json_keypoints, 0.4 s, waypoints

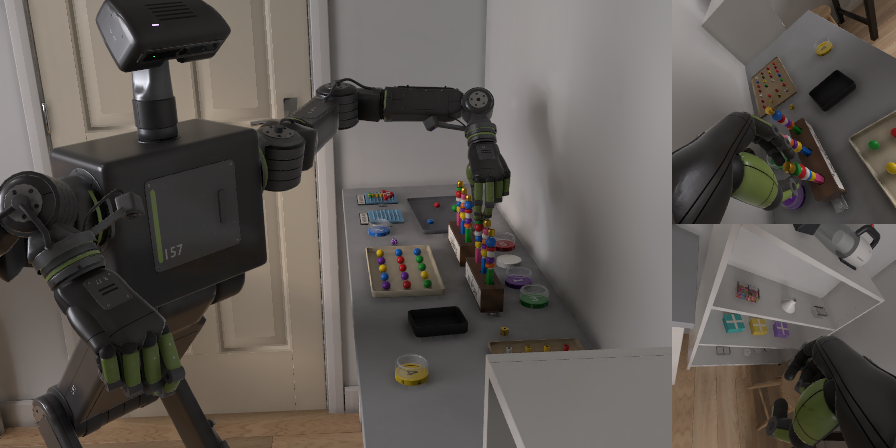R 389 -284 239, 0 1 -100, 99 16 1, 13, tips 17 27 106, 18 67 107, 7 44 74, -10 40 66, -21 39 60. L 208 615 161, 0 0 -100, -73 68 0, 19, tips 15 -30 124, 24 -64 125, 6 -64 125, -10 -40 66, -22 -39 59. Base. Camera 1013 -620 660, -66 67 -34, 72 69 -4
{"right": {"points": [388.6, -284.8, 359.4, 372.8, -286.5, 239.3, 405.3, -281.4, 239.5], "thumb": [17.2, 27.2, 106.5], "index": [17.5, 66.6, 107.5], "middle": [6.6, 43.7, 74.1], "ring": [-9.6, 40.0, 65.9], "little": [-21.4, 38.5, 59.9]}, "left": {"points": [208.7, 614.6, 280.8, 194.3, 628.4, 160.9, 222.6, 601.9, 160.8], "thumb": [15.2, -30.0, 124.1], "index": [23.7, -63.9, 125.2], "middle": [5.8, -63.8, 125.1], "ring": [-10.1, -40.1, 65.8], "little": [-21.5, -39.4, 59.3]}, "base": [0.0, 0.0, 0.000]}

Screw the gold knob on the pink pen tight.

{"right": {"points": [387.6, -285.3, 359.6, 371.9, -287.0, 239.5, 404.6, -281.8, 239.7], "thumb": [17.1, 26.6, 106.4], "index": [17.5, 66.6, 107.4], "middle": [6.6, 43.8, 73.6], "ring": [-9.6, 40.6, 65.4], "little": [-21.3, 38.6, 59.9]}, "left": {"points": [206.5, 615.3, 282.8, 187.7, 614.7, 162.7, 226.4, 616.6, 162.9], "thumb": [15.3, -30.1, 124.2], "index": [23.7, -63.8, 125.2], "middle": [5.8, -63.8, 125.2], "ring": [-10.2, -40.2, 65.7], "little": [-21.3, -39.3, 59.1]}, "base": [-0.1, 0.1, 0.000]}
